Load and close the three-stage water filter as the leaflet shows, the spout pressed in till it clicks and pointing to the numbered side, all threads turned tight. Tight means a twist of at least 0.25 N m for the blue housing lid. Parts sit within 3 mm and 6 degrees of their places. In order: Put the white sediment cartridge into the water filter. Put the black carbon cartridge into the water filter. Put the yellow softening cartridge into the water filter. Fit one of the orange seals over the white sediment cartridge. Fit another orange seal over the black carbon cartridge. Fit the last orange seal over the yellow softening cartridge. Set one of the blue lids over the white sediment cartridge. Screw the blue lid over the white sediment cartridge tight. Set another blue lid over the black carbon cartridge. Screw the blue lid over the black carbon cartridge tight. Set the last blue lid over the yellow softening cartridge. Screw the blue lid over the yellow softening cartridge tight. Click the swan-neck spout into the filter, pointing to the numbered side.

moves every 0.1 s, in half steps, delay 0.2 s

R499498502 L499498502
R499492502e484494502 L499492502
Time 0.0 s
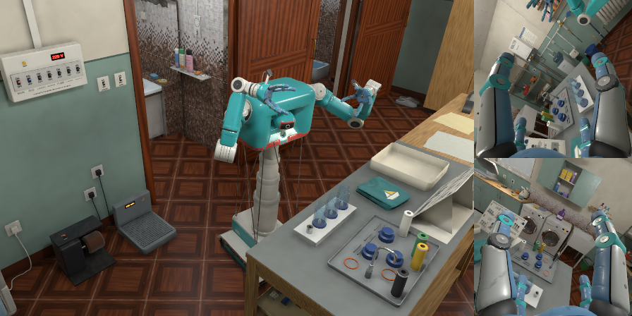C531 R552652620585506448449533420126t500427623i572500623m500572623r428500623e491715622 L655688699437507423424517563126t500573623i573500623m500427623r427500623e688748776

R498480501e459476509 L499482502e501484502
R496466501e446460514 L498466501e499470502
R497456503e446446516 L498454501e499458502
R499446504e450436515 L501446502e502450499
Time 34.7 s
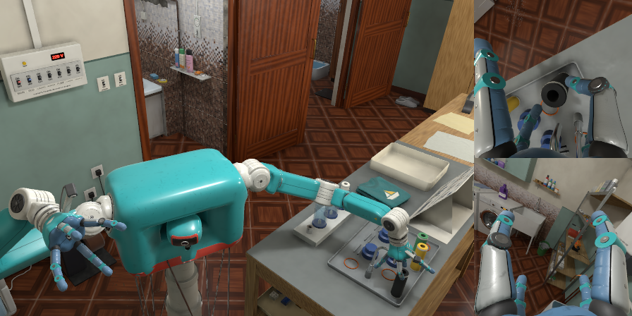C531 R426635388577507437439533428126t500427623i572500623m500572623r428500623e334683418 L648759488530594483452500412050t500531623i594500611m500468623r408500612e586720552

Lt500496500m500504500
Lt500496500m500504500
L498498501t500496500m500504500
Lt500496500m500504500
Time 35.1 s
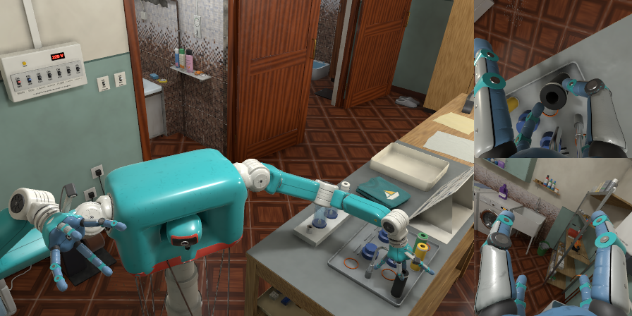C531 R426635388577507437439533428126t500427623i572500623m500572623r428500623e334683418 L648760488530594483452500413040t500526623i594500611m500473623r408500612e585721551

L501494502t500500501m500504500
L501476502t500497498i502500498m500505498
L500454500t500489495i500500499m500514494r498500498
L500428500t500483492i497500502m500522489r501500501
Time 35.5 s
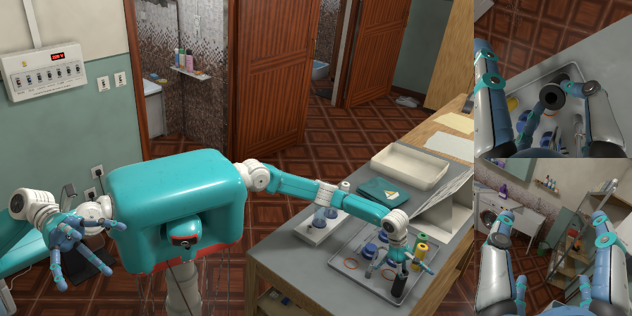C531 R426635388577507437439533428126t500427623i572500623m500572623r428500623e334683418 L648760488530594483452500413035t500523624i594500611m500476623r408500612e585721551

L501414502t500486493i496500503m500520490r503500503e514466496
L501402502t500491496i496500503m500513494r504500503e514462492
L500398500t500507507i508500493m500490509r494500495e516456490
L499396504m500489510e516450492
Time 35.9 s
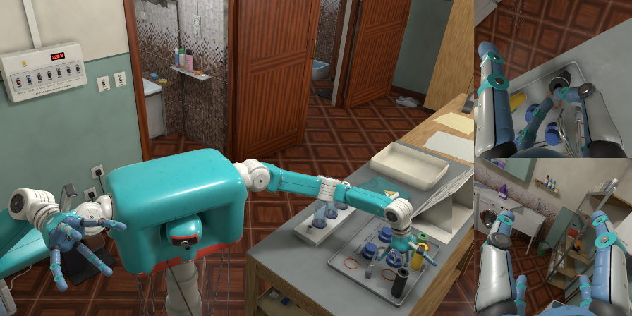C531 R426635388577507437439533428126t500427623i572500623m500572623r428500623e334683418 L648749488530594483452500412006t500511618i589500614m500491616r410500614e588715551

L497398511500498500500t500504505m500493507r493500494
L491404529500494500500t500496501m500501502e508432523
L484414550501488502500t500493500m500504500e500418548
L478438572501486502500t500492500m500505500e488448563
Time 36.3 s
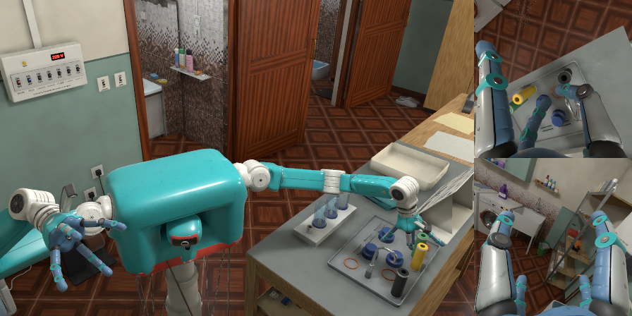C531 R426635388577507437439533428126t500427623i572500623m500572623r428500623e334684418 L648724489530594483452500412014t500514623i591500613m500487623r405500610e591704550

L472464588501486502500t500494500m500505500e478482572
L469488595501486502500t500495500m500505500e470496580
L468500597501486502500m500505500e462502584
L466506600501486502500t500493496i503500497m500509495r500500499e456508584
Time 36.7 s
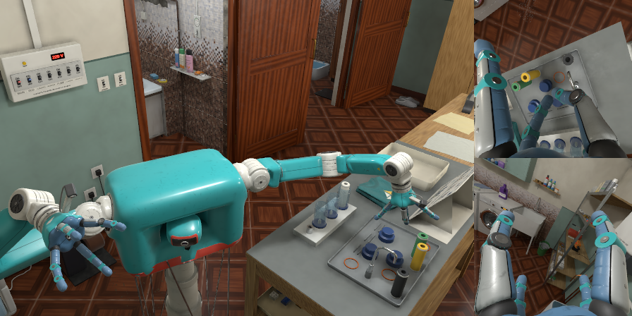C531 R426635388577507437439533428126t500427623i572500623m500572623r428500623e334684418 L643711503531594486460500408000t500506623i592500612m500492623r405500610e589693563

L469508601502484499500t500486492i501500499m500519488r502500502e455508578
L468508599502484499500t500492496i495500504m500511494r507500506e447502580
L468508597501486502500t500496498i496500503m500506497r505500504e445508573
L468506597501486502500t500497498i499500501m500505497r503500502e449522557
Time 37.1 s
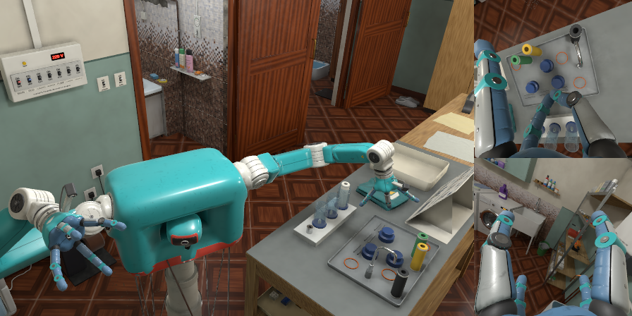C531 R426635388577506437439533428126t500427623i572500623m500572623r428500623e334683418 L636712525532594490470500404000t500503623i592500612m500495623r407500611e579694581

L468508597502486499500i502500499r500500499e449534549
L470508597502486499500r499500499e444534548
L468510597501486502500t500497498r502500501
L468508597500486500500i502500498m500505497r503500502
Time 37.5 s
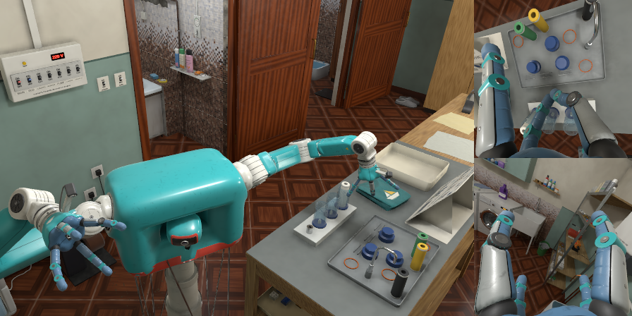C531 R426635388577506437439533428126t500427623i572500623m500572623r428500623e334683418 L629714546533594493481500402000t500504623i588500616m500494624r412500615e567699595

L468508597502486499500
L468508597502486499500r501500501
L467508596500486500500t500497498
L469508593500486500500i504500497
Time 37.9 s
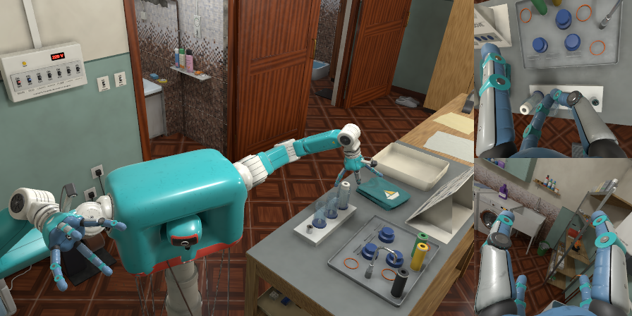C531 R426635388577507437439533428126t500427623i572500623m500572623r428500623e334683418 L622716567534594497491500400000t500504623i587500616m500494623r413500616e554705604

L470508591500486500500
L475506577502488499500e454514514
L479504561502492499500m500504497
L488502534500496500500
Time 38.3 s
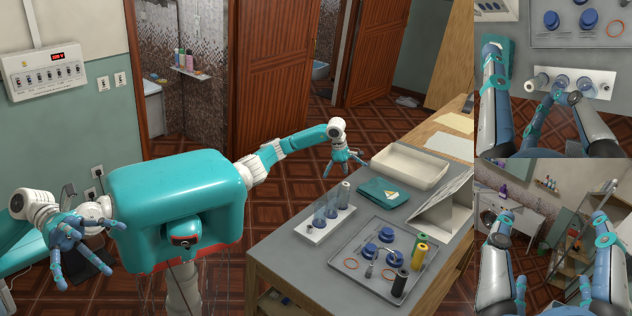C531 R426635388577506437439533428126t500427623i572500623m500572623r428500623e334683418 L615718588534594500502500400000t500504623i587500616m500494623r413500616e540708610

Lt500498498
hold
hold
Lm500504498
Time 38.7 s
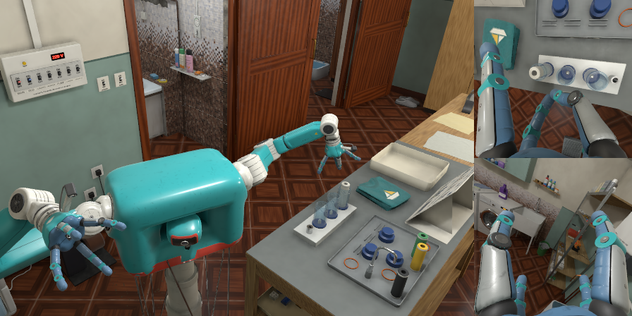C531 R426635388577506437439533428126t500427623i572500623m500572623r428500623e334683418 L612719597534594502506500400000t500504623i588500615m500494623r414500616e536709611

hold
hold
L501500498
hold
L500498500
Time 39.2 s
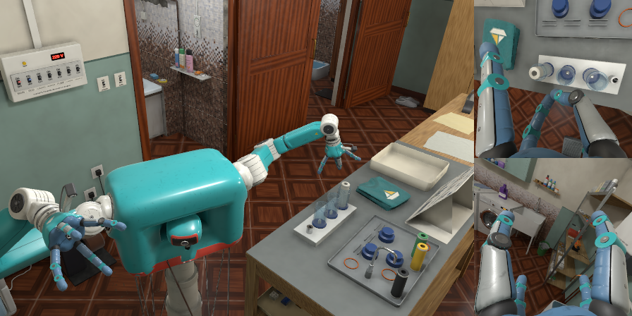C531 R426635388577506437439533428126t500427623i572500623m500572623r428500623e334683418 L612719596534594502506500400000t500504622i589500615m500494622r414500616e536709611

hold
hold
L507496480501502502500t500501499i503500498m500500499r499500499
L517496454501504504500t500515502i503500497m500487502r495500497
L525504429501506504500t500527502i506500495m500472502r492500494
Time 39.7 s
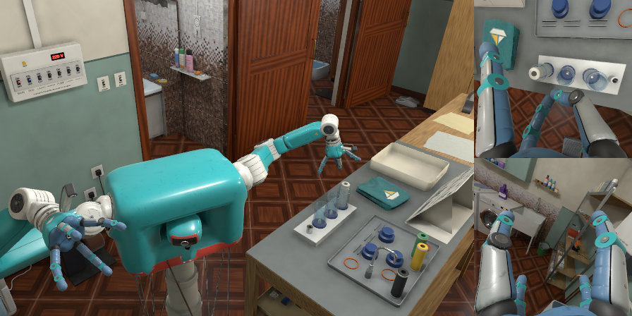C531 R426635388577506437439533428126t500427623i572500623m500572623r428500623e334683418 L612719596534594502506500400000t500504622i589500615m500494622r414500616e536709611

L529514414502508506500t500526500i506500495m500469501r492500493
L530518409502510506500t500520499m500478500e559500472
L532518409502510506500m500489499e560500468
L531520407502508506500i501500499m500496499
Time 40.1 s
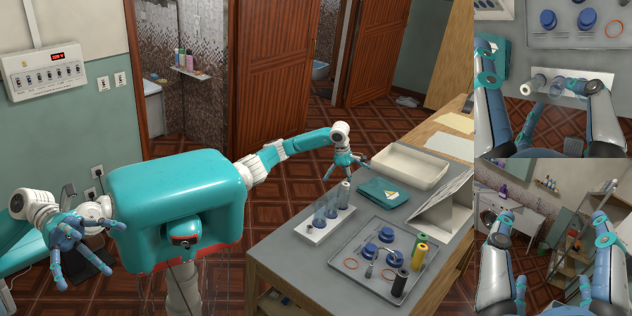C531 R426635388577506437439533428126t500427623i572500623m500572623r428500623e334683418 L618721579530595502500502400049t500531623i595500610m500469624r406500611e545707608

L531520407502508506500t500501500r499500500e558476468
L531520407500510506500e552466472
L529518407500510506500i501500499m500501500e556468462
L530518409499508504500t500499500e555476457
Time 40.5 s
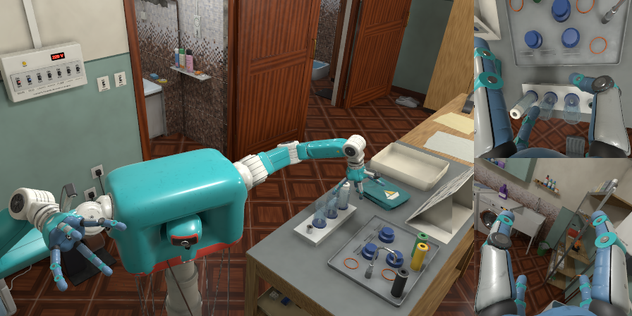C531 R426635388577506437439533428126t500427623i572500623m500572623r428500623e334683418 L625726559526597501493503400062t500538623i595500609m500462623r403500608e558705601

L531520407499508504500e557478448
L531520407500510506500
L531520407500510506500
L531520407500510506500
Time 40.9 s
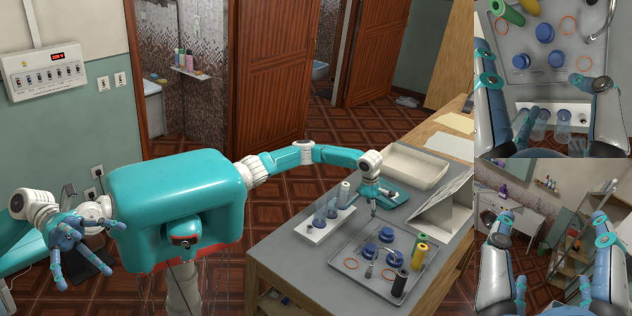C531 R426635388577506437439533428126t500427623i572500623m500572623r428500623e334683418 L632731538522598500487503401061t500537623i595500610m500463623r404500609e571699592

L529520407499510504500e546478430
Re500500500 L527518414499510504500e541482429
Re500500500 L526516419499508504500e537484428
Re498500501 L525514423499508504500e532498427
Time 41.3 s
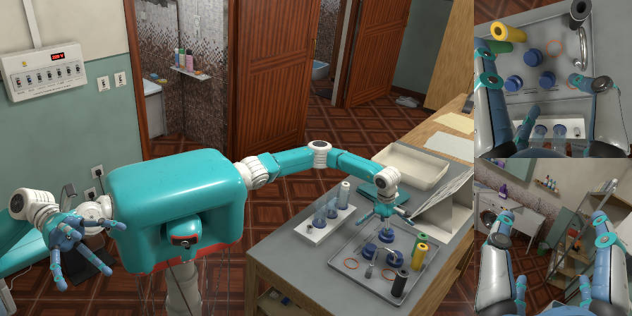C531 R426635388577507437439533428126t500427623i572500623m500572623r428500623e334683418 L638736518517599499479503402061t500537623i595500610m500463623r404500609e582692577

L524514427499508504500
L524518427499508504500
L523526424497508505500
L523536424497510503500
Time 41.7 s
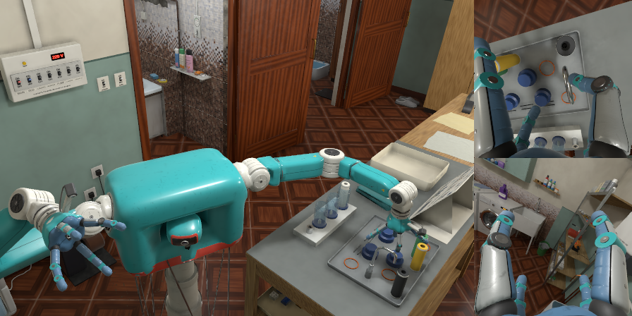C531 R426635388577506437439533428126t500427623i572500623m500572623r428500623e334683418 L644739502513599498474502403061t500537623i595500610m500463623r404500609e590692560

L515546446499508502500
L507548473501504502500
L502530491500502500500
hold
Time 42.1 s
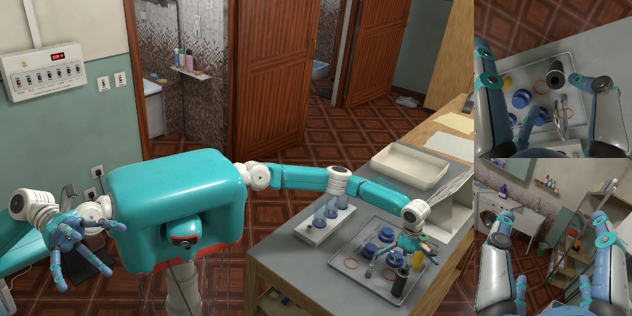C531 R426635388577507437439533428126t500427623i572500623m500572623r428500623e334683418 L648749489510599497469500405061t500537623i595500610m500463623r404500609e593700543

hold
hold
hold
hold
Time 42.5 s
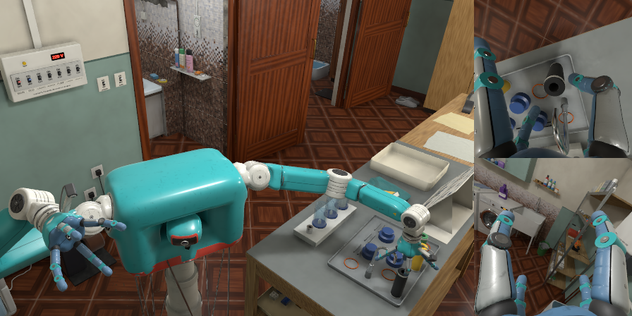C531 R426635388577507437439533428126t500427623i572500623m500572623r428500623e334683418 L649751488510599497468500405061t500537623i595500610m500463623r404500609e593702541

hold
L499496504
hold
hold
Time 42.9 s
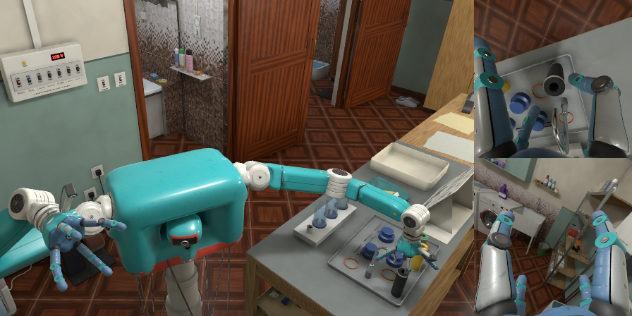C531 R426635388577507437439533428126t500427623i572500623m500572623r428500623e334683418 L649751488510599497468500405061t500537623i595500610m500463623r404500609e593702541

hold
L500518500t500495500m500505500
L499536498
L498540501t500495500m500505500
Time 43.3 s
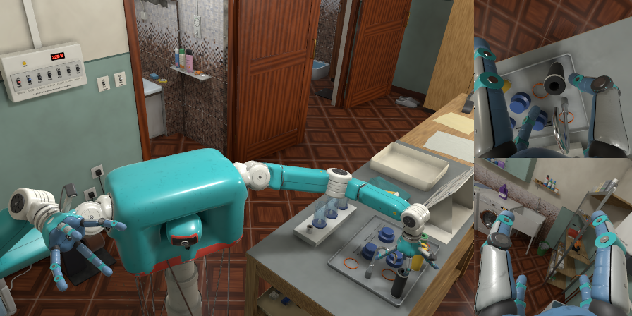C531 R426635388577507437439533428126t500427623i572500623m500572623r428500623e334683418 L649751488510599497468500405061t500537623i595500610m500463623r404500609e593702542

L499532502t500495500m500505500
L500518500t500495500m500505500
L500504500t500495500m500505500
Lt500495500m500505500
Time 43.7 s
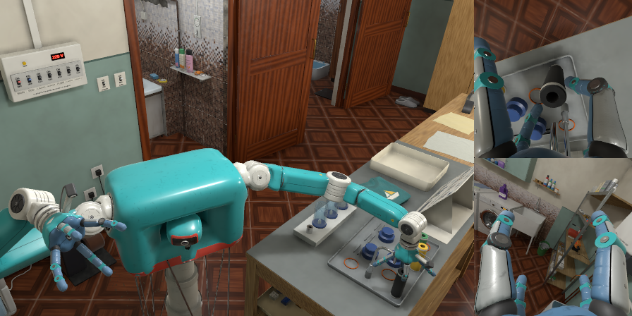C531 R426635388577507437439533428126t500427623i572500623m500572623r428500623e334683418 L648760488510599497468500405047t500530623i595500610m500470623r404500609e592705541

Lt500495500m500505500
Lt500495500m500505500
Lt500497500m500505500
L501494502t500496499i501500499m500506498
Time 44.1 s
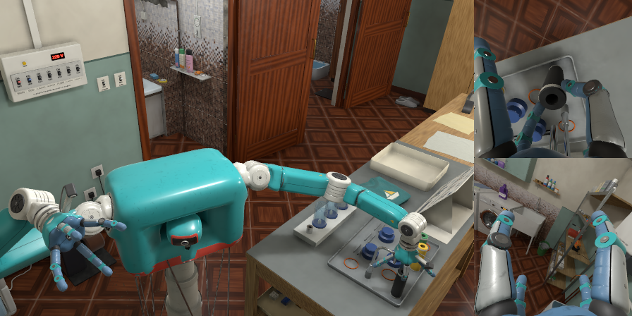C531 R426635388577507437439533428126t500427623i572500623m500572623r428500623e334683418 L649760488510599497468500405035t500524623i595500610m500475623r404500609e592706541

L501476502t500490495i499500501m500515493r502500502
L501454502t500483492i496500503m500523488r505500504
L498430501t500483491i494500505m500523488r507500505
L498412501t500483492i494500504m500524488r506500504
L500400500i495500504r505500504
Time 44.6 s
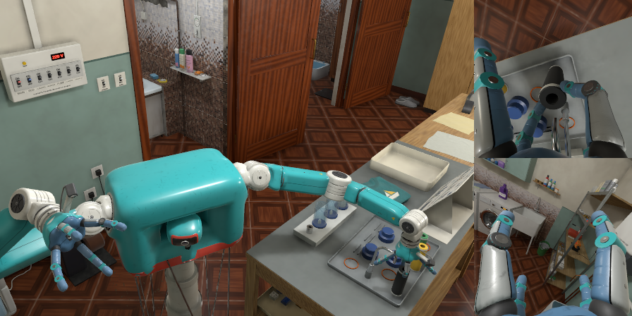C531 R426635388577507437439533428126t500427623i572500623m500572623r428500623e334683418 L649757488510599497468500405032t500522623i594500610m500477623r405500610e592704541

L500396500i494500504r506500504
L499396504i494500504
L497398511i496500502r505500503
L491402529500496500500i497500502r506500503
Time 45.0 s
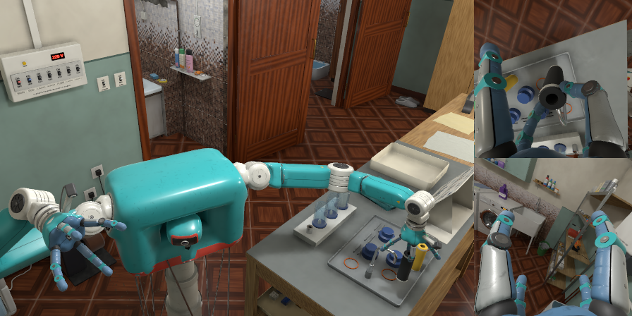C531 R426635388577507437439533428126t500427623i572500623m500572623r428500623e334683418 L649738488510599497468500405031t500522623i588500616m500477623r412500615e594694541

L486414547500492500500i497500502
L481440561500490500500i497500502r505500502
L479466570501492502500i499500500r504500502
L479482568501494502500
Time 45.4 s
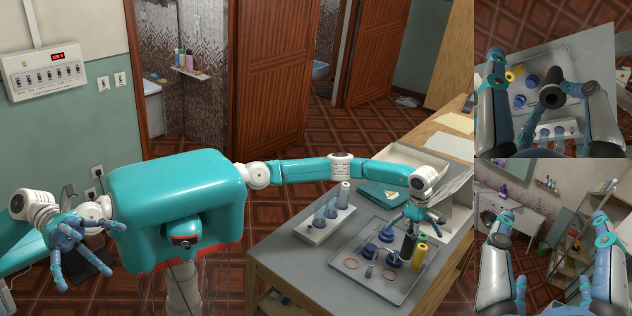C531 R426635388577507437439533428126t500427623i572500623m500572623r428500623e334683418 L647715494510599497471500404031t500522623i582500619m500477623r420500620e593684545

L481490555500494500500i500500499r502500501e475468561
L483496544i497500501e481492546
L485502543501496502500i496500502e486516541
L487502545501496502500e491536536
